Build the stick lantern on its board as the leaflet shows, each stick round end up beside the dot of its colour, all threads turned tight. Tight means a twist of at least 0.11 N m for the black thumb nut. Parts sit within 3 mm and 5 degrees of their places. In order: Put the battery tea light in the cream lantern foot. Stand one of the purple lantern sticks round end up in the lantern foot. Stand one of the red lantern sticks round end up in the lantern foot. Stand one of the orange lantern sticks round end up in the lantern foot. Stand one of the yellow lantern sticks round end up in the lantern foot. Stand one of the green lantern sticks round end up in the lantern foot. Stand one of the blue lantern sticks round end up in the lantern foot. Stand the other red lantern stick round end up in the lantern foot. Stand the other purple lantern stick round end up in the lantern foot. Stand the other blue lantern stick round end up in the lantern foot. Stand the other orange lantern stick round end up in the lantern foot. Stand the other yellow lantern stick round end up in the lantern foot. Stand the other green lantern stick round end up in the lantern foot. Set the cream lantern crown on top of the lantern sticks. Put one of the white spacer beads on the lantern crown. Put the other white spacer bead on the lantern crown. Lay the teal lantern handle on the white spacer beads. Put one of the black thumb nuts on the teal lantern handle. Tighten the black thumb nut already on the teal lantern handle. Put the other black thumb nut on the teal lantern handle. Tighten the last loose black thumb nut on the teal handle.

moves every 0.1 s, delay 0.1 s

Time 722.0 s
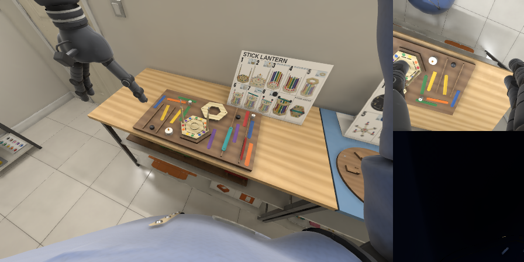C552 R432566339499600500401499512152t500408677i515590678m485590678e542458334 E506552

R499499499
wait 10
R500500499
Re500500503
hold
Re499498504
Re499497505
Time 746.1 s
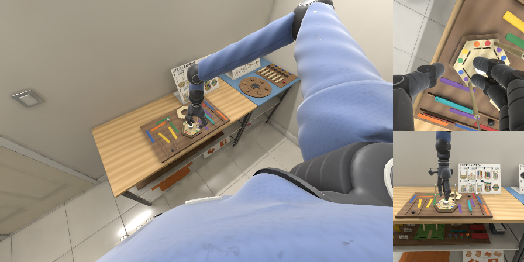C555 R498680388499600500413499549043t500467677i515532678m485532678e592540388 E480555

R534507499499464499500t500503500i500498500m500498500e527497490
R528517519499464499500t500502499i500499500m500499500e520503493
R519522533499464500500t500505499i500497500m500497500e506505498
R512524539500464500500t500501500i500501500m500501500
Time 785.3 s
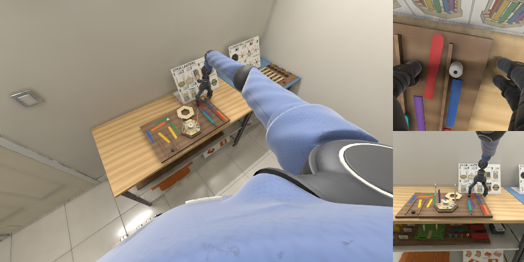C555 R513710482494600495576507564119t500428677i515570678m485570678e554595387 E480555

hold
R499499497e486508497
Re486507498
Re487507497
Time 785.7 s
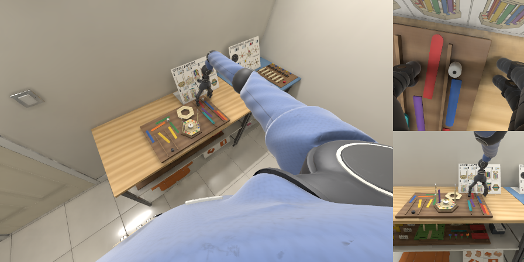C555 R513710482495600496576507564120t500428677i515570678m485570678e554597386 E480555

hold
Re489505497
hold
Re491506497
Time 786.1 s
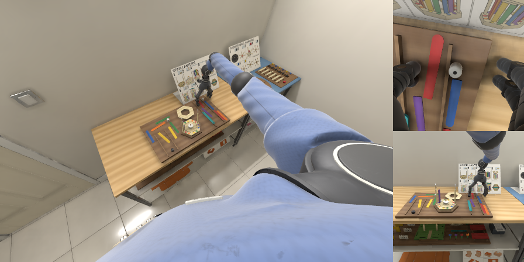C555 R514710482495600495576507564120t500428677i515570678m485570678e553602385 E480555

R499497498
Re493507497
R499497498501500500500e494508497
Re494514494
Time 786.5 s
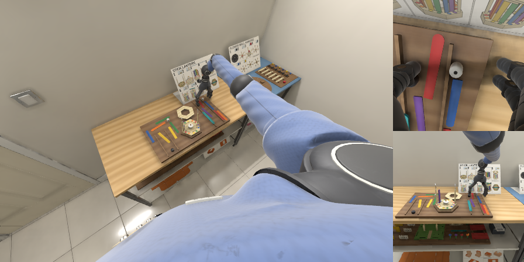C555 R513710482495600496576507564120t500428677i515570678m485570678e552605383 E480555

R499499496e493511495
Re493507497
Re493509496
R499498498e493508496
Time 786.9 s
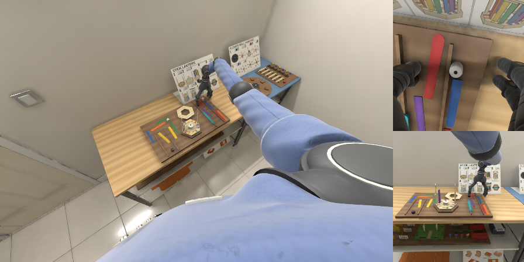C555 R513710482494600496576507564120t500428677i515570678m485570678e552611380 E480555

Re494508496
Re494510495
R499497498e493511494
Re493512493
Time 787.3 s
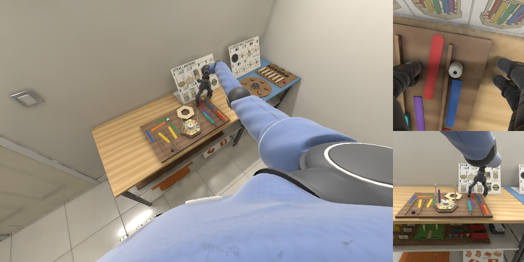C555 R513710482494600495576507564120t500428677i515570678m485570678e550617378 E480555

Re493513492
Re492513492
Re492514491
R499497498e492514491
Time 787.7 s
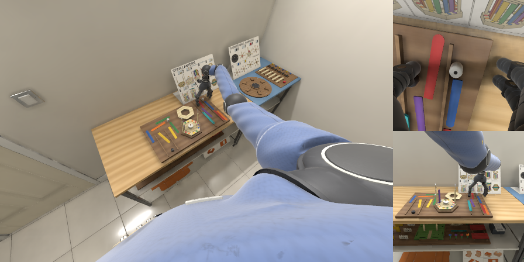C555 R514710482494600495576508564120t500428677i515570678m485570678e546623374 E480555

Re492514491
Re493513491
Re493512490
Re494512491
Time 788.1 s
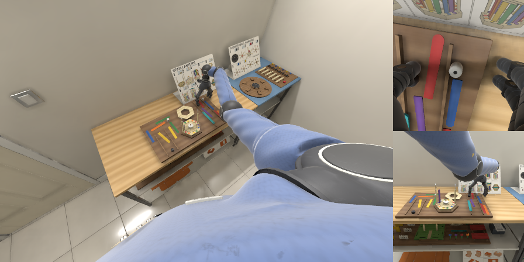C555 R514710482494600495576508564120t500428677i515570678m485570678e542630369 E480555

Re495511492
R498498498e496510492
Re497508493
Re498507493
